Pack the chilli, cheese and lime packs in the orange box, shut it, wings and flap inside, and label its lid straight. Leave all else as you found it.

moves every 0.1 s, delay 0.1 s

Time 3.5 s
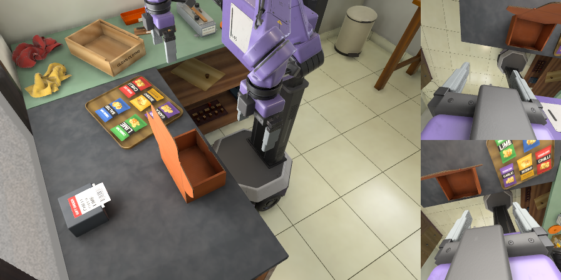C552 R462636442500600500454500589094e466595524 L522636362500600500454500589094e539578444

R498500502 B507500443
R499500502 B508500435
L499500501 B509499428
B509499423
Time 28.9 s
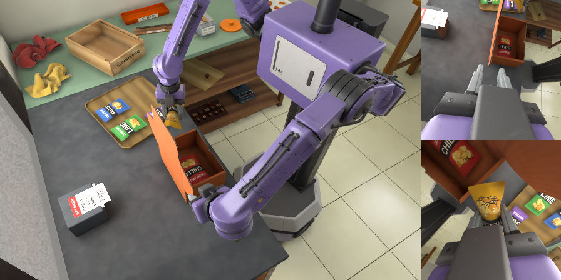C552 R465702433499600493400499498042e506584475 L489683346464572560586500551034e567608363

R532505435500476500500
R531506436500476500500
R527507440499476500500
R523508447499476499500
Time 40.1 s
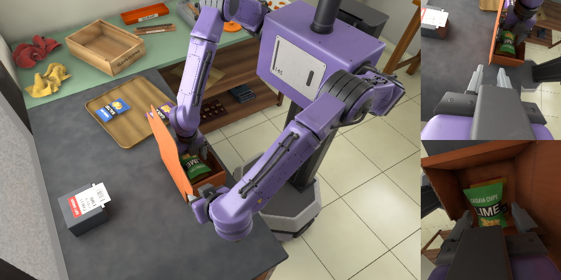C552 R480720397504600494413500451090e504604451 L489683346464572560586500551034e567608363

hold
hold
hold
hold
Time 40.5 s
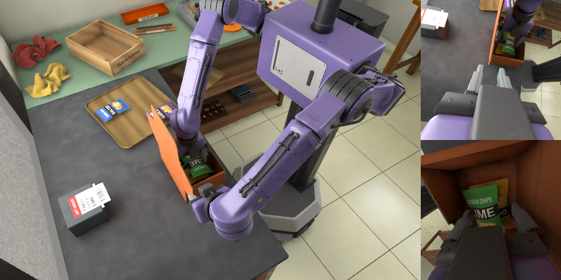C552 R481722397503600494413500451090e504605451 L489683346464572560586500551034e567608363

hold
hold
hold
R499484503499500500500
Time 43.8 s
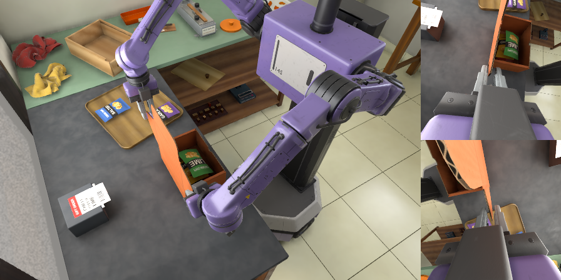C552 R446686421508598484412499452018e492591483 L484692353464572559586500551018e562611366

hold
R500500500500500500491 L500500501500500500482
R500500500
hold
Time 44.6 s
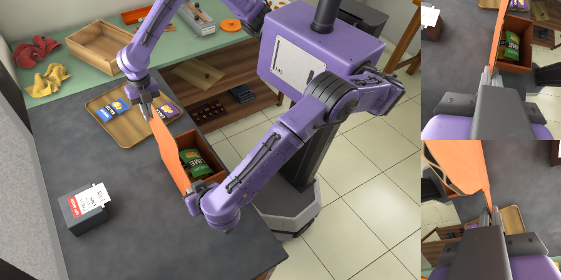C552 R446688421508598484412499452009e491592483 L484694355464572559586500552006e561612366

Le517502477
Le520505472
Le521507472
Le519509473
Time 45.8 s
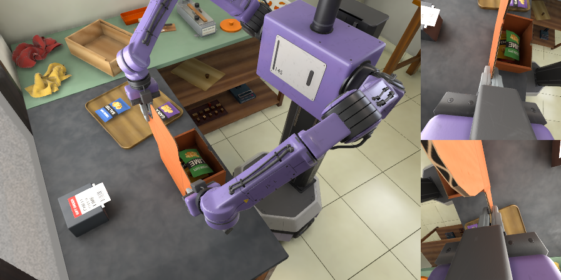C552 R446688420508598484412499452009e482600495 L484694355464572559586500552006e570615354

Re478536525
Re480538522
Re482539519
R500500501500501500500e485537516 L500500500501499500500
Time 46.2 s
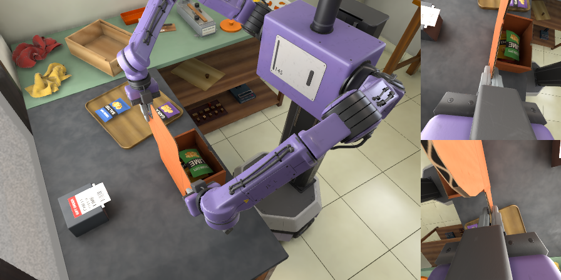C552 R446688420508598484412499452009e475611503 L484694355464572559586500552006e570614354

R502500502500506500500e491525513 L501500501500496501500e507496496
R505500502500512500500 L503500503500491501500e513489495
R508500503500518500500 L506499505500485501500
R511499503499522500500 L509500507501480501500
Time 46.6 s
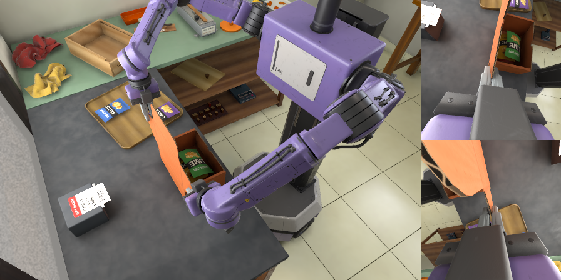C552 R446688421507598484411499454009e471619508 L484694355463572558585500553006e571613354

R512499503499525500500 L510500508501476501500
R512500503499526500500 L510500508501474501500
R512500502500526500500e505491506 L509499509500474501500
R512500501500526500500 L509499510500474501500
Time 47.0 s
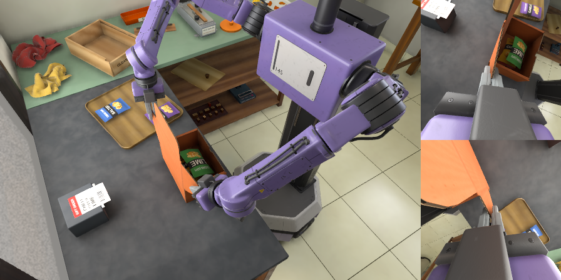C552 R450688422502598482402499480009e472617511 L486694357449572547569501572006e578605354

R513500500500526500500 L508500511500475500500
R513500499499526500500 L507500512501475500500
R513500498499525500500 L506500513501475501500
R513500497499525500500 L505501514500475501500
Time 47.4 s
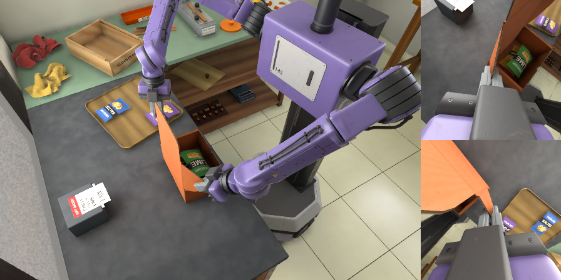C552 R453688422498598482400498504009e474614512 L489694360438571533549502587006e585599355

R512500496499526500500e506486494 L504501514500475501500
R512500495499526500500e506486492 L503501514500475501500
R512501495499526500500e507485489 L502500514501475501500e515523475
R511500494499526500500e508484487 L502500514501475501500e509525477
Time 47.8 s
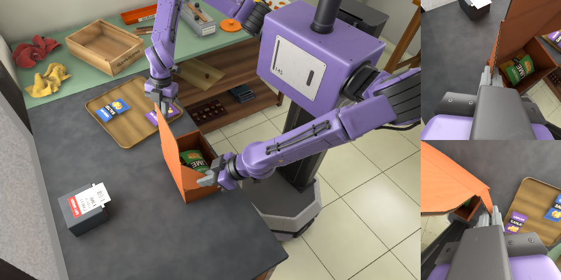C552 R457688422492598482406498535009e476609510 L490695364431571512519502598006e591599352

R511501493499526500500e509483484 L501500513501475501500e499521485
R510500493499526500500e509483483 L499500513501475501500e490515494
R509501493499526500500e510483481 L498500514501475502500
R510501493499526501500e511483480 L497500514501475502500
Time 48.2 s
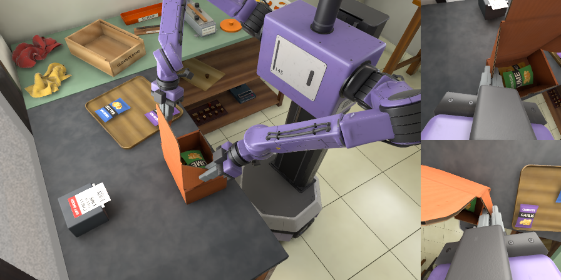C552 R460688420487598484420499559009e479604506 L491695368429570493492502600006e592606346

R510502493497525502500 L497502514500476504500
R512503493496524504500 L498503514499477506500
R512504494494524506500 L499505515498477509500
R513506496493522509500 L500506514496479511500
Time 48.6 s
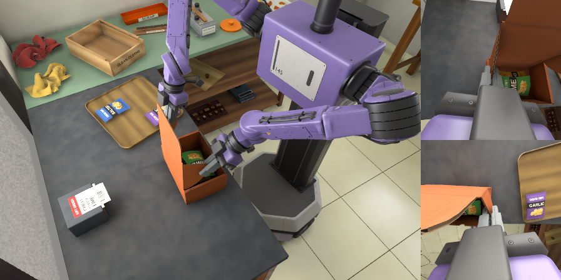C552 R464688418481597487439499579009e482599500 L491695372432568474465501594006e584607349

R513508499490517513500e525476482 L502509513494484515500
R514511503489510517500e529475482 L504511511492490518500
R514514506488504519500e531475480 L506514508490497521500
R515515508489499520500e531478476 L508515507489501521500
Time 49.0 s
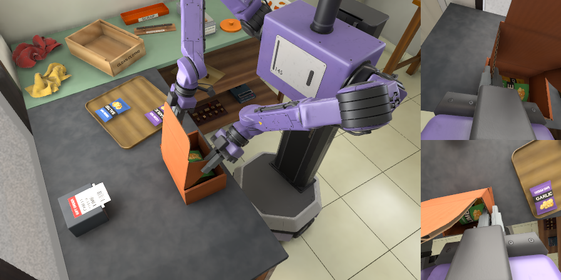C552 R467690417469594484455500589009e490591495 L491697375431559458448500586006e573608356

R513515508491497518500 L507514505489504519500
R510513507493496515500 L506512504491505515500
R506508504495497510500 L503507503494504509500
hold
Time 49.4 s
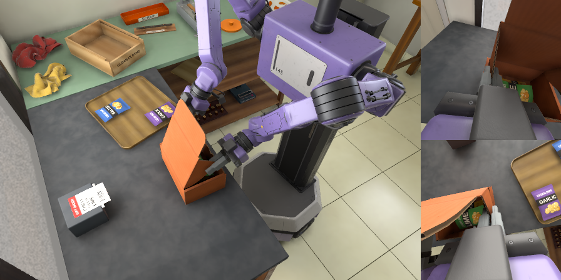C552 R471695419450583474455501589009e498586487 L494701377421538453448499586006e563612364

R501501500 L500502501498501502500
hold
hold
hold
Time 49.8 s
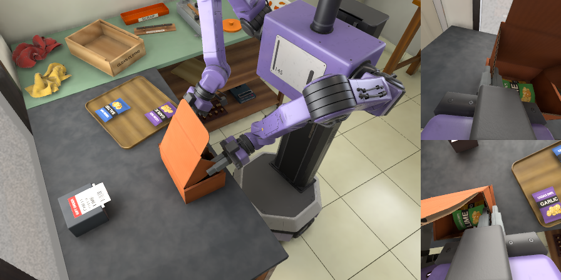C552 R472697420446579470453501588009e498586486 L494703377417531453451500587006e561613366

hold
R500500500500500500519
hold
hold
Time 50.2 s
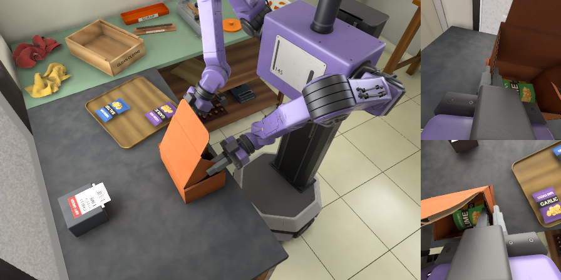C552 R472696420446579470453501588027e498586486 L494703377417531453451500587006e561613366

R500500500
R501498501
R503491503
R506483506
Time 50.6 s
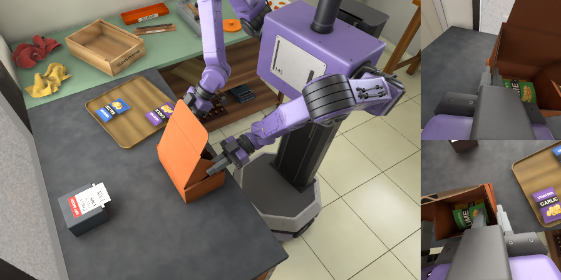C552 R472696420446579470453501588028e498586486 L494703377417531453451500587006e561613366

R506473511
R505467517501498499500e517485541
R499463521503495498500e505495559
R493464522506490496500e489510574
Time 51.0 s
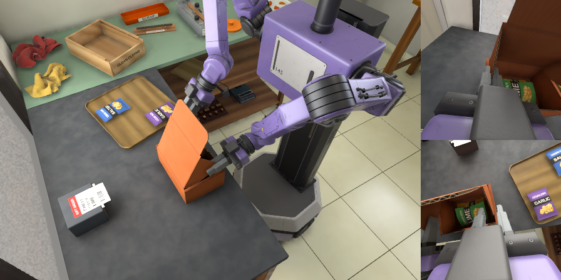C552 R474688424446579470452501588028e503582493 L494703377417531453451500587006e561613366

R487466522509486494500e475527580
R481469519511482493500e468540576
R477470513512481492500e465548562
R474472506512480491500e466548542
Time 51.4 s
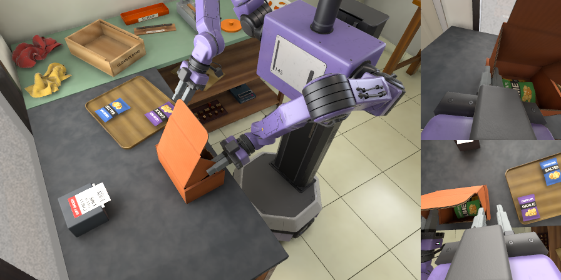C552 R470677430455584470440496580028e497587516 L494703377417531453451500587006e561613366

R473473496513480491500e470537517
R474475487513479492540
R478479477513479492540
R484482468512479492533
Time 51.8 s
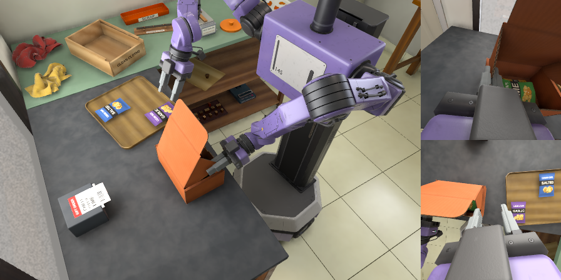C552 R462670430467591473426493566046e487600525 L494703377417531453451500587006e561613366

R491486462512480492500
R497490458512480492500
R504495456512480492500
R509500455511480492500e492504441
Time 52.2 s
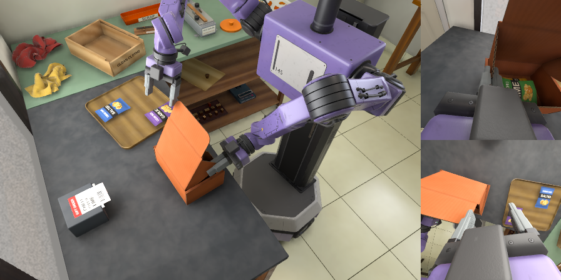C552 R458664418482597482411492545078e484598512 L495703376418531451449500586006e561613366

R515505455511480492500e494508441
R519510456510481492500
R522514459510482492500
R523518466509482494500
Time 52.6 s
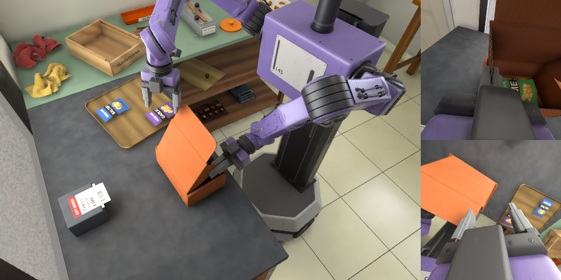C552 R463664406495600493402497521079e482600494 L494703377418530451448499585007e560614366

R523515483507479497500
R526516495504476499500
R527520502501474499500
R526524503500473500500e490512505
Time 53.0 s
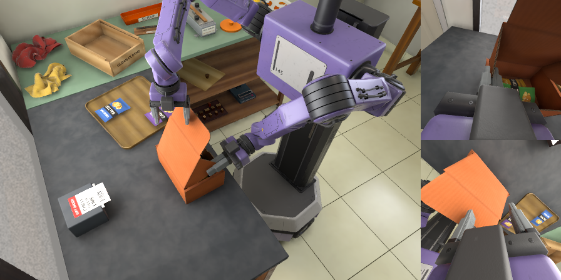C552 R470669400500600500400500498078e482603482 L494703377417531453451500587006e561613367

R525530503500473500500
R523535501500473500500
R516537499500475500500
R508536496499478500500
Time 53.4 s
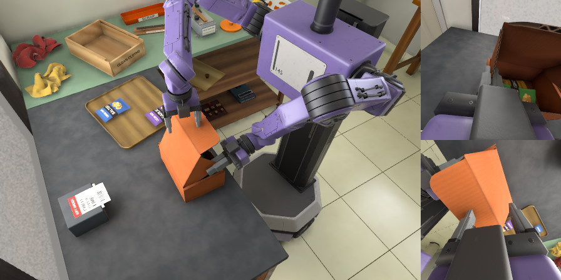C552 R477676401500600500404500473078e480606483 L494703377417530454452500587006e560613367

R499534494500483501500
R493530493500489501500
R491524494500494501500
R493518496500497501489
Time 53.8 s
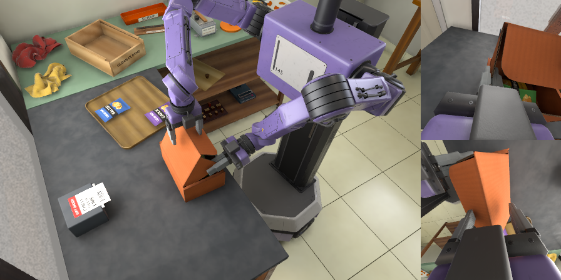C552 R478687398500600500411500453078e477612481 L494703377417530454451500587006e560613367

R497512499
R501506502500500501478
R503503503
hold
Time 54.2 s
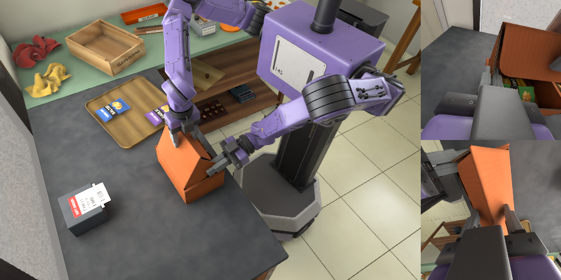C552 R477690398500600500412500452055e477614479 L494703377417531453451500587006e561613366

hold
R501502501
hold
hold
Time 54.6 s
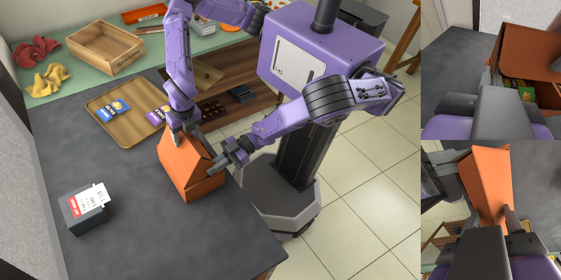C552 R478690398500600500412499452055e477613479 L494703377417531453451500587006e561613366

hold
L499500500500500500520
hold
hold
hold
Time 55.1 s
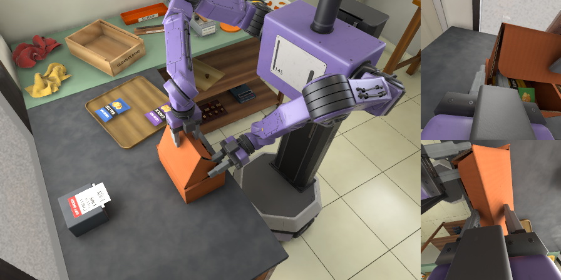C552 R478690398499600500412499452055e477613479 L494703377417531453451500587026e561613366

L504500502
L513500507
R500503501499500501500 L525500512
R502505502498500503500e498501506 L536499516
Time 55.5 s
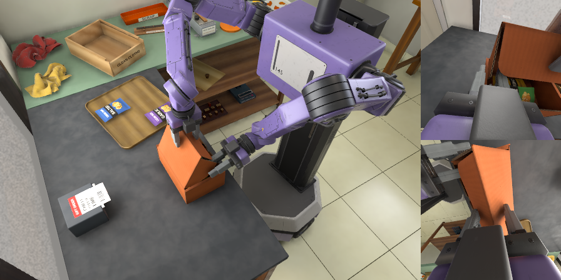C552 R478690398499600500412499452055e477613479 L495703378417531453451500587026e561613367

R505508504495500508500e498498509 L540498510501499500500
R508514506492500514500 L535497491504498499500
R511518508489500519500 L527496471508496498500
R513521508488500522500 L520496458515494497500
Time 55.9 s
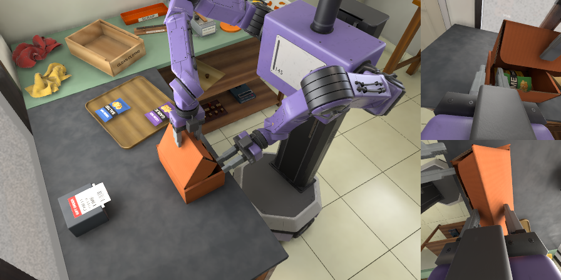C552 R479691399495600497412494452055e476612481 L505702382417531453451500587026e560610370

R514523507487500523500e509484501 L515496455520493496500
R513524507487500523500e510487493 L509496457523492496500
R511524507487500522500e511490485 L503495460524491495500
R509523506487500521500e512493479 L497495465524490495500
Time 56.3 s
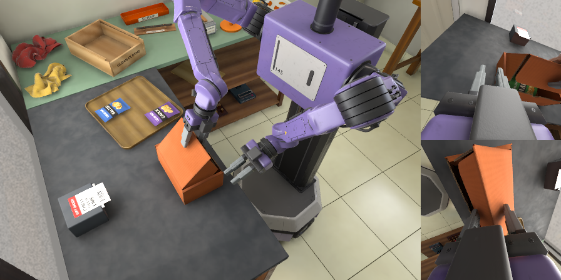C552 R483698401469593482418464455055e479608482 L512701368422543454444486582026e577606355

R507520505490499516511 L492495470523490495482
R505513503495499507500 L490496478519491495500
R503506502501498498500 L489496484516492496500
R502503502506498491500 L490497489513493496500
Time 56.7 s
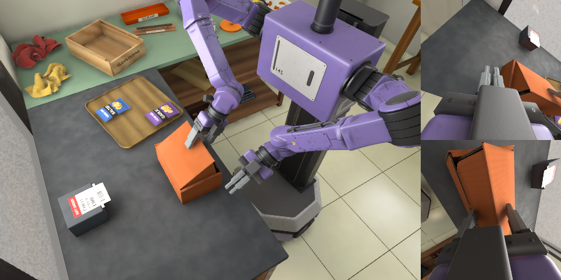C552 R485704403452583472427445460067e482606477 L511700359428556458436471571009e594606345

R502502503508498487514 L489497490513493496500
R506502505510499484500 L487498490515491495500
R509504506511500480500 L484498489518488494500e500502499
R511508506512500478500 L483499490519486493500
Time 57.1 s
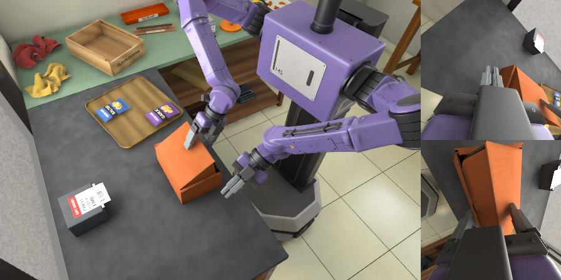C552 R486705404461589477423455455081e481607479 L507699354435566462428463559006e597606344

R510513505512500478500 L483499492520485493500
R508518504510500482500 L485500495520484492500
R506521503507500487500 L487500496520484492500
R504520502504500492500e493518495 L489500497519483491500
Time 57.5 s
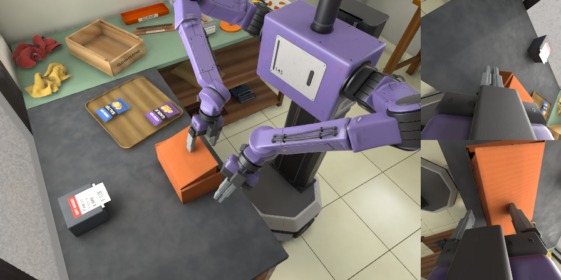C552 R489708406481598489415478451081e478611480 L502698351446578468418459539006e596607344

R501514501502500497500e495512497 L491500498518482491500
R497502499500500501500 L492501499517482491500
R487489494497500505500 L493501500517482490500
R470478485494499510500 L495501500516481490500
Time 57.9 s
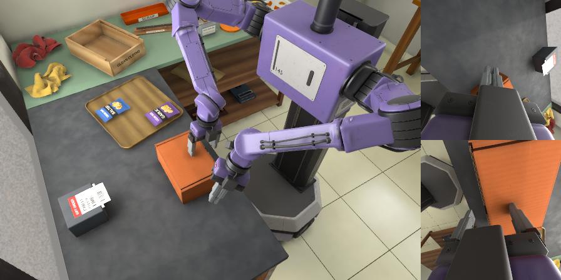C552 R490713406487599492414485451080e476615479 L499699350459588476409461514006e592608345

R453473477491499514460e502492506 L497501500515481489500
R441475472490499517500e501496503 L498501501514480489500
R435480469489499518500e499502499 L499501501513480489500
R432486468489499519500e499506495 L500501502513480488500
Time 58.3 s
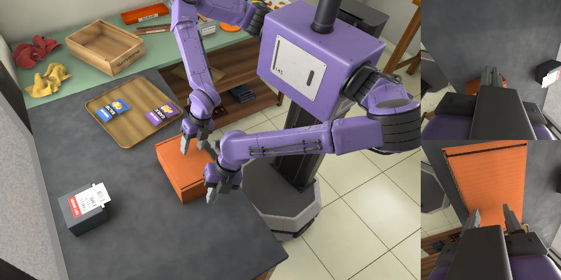C552 R479706400475596485418471451040e477613481 L498699350473595484405472489006e587611345

R431490467489499519500e499509491 L501501502512480488500
R431493467489499520500e498513488 L502500502511480487500
R431495466488499520500e498516485 L502500502510480488500
R431499466488499520500e498520482 L502500502508483489500
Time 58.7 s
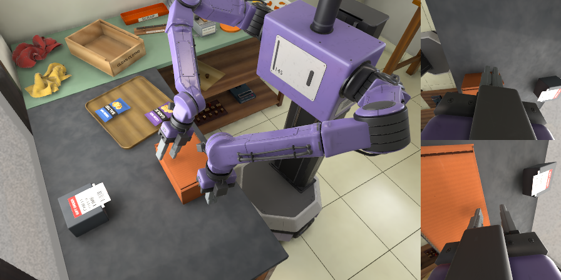C552 R460702391460588475424453455040e476615479 L498699351486599492406485468006e582613347

R432502466488499519500e498525480 L502500502506487492500
R433506466489499519500e499530477
R437509467488499519500e500534477
R444511470488499520500e501538476 L501500500500499499500
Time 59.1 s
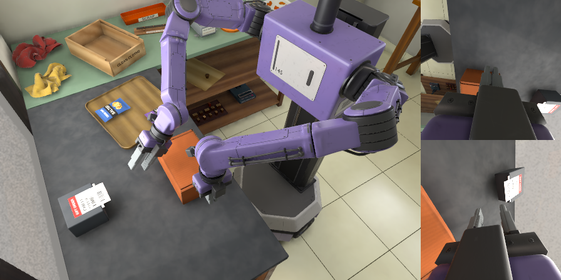C552 R436702379442573464438431462040e476622473 L498699351499600500413499451006e578615348

R454513475489499519500
R468511482491499515500 L500500500
R480509488493499511500
hold
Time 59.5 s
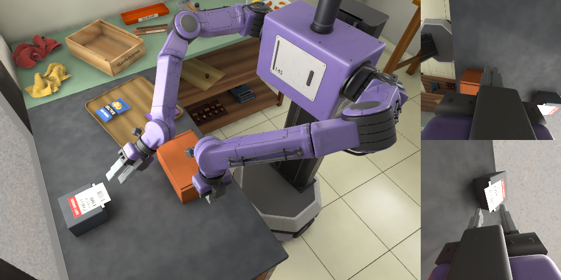C552 R420706371430556456453417471040e476633466 L498699351500600500413500450006e577615348

hold
hold
R500500499
hold
